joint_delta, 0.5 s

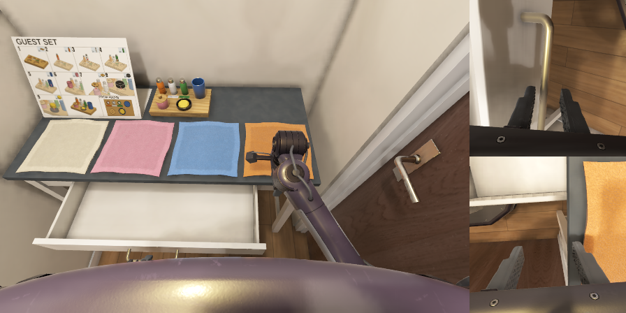R joints 3 9 -27 107 31 -108 -92, 418 -129 866, -1 0 -100, 100 0 -1, 59. L joints -63 10 5 113 -4 -15 -80, 201 276 725, 57 -1 -82, -82 2 -57, 30. Torso joints 791. Base. Head 0 57. Camera 122 1 1488, 54 0 -84, 0 -100 0

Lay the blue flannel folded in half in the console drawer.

R515491502482497500499500 L471424554546434482457500 B500500500 E500500
